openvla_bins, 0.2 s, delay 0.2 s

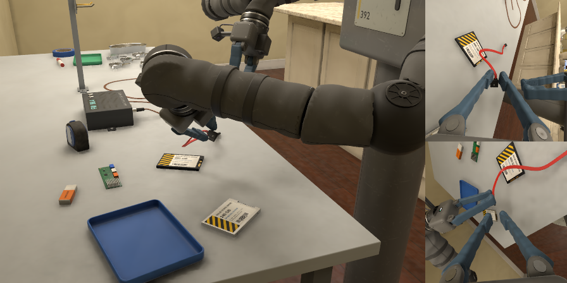R 42 -84 887, -27 96 -10, 42 21 88, 18. L -16 -27 886, 21 30 93, 63 -77 10, 13. Camera 439, 0 -92 -40

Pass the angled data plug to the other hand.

122 136 127 127 128 129 38 126 126 127 132 126 116 17
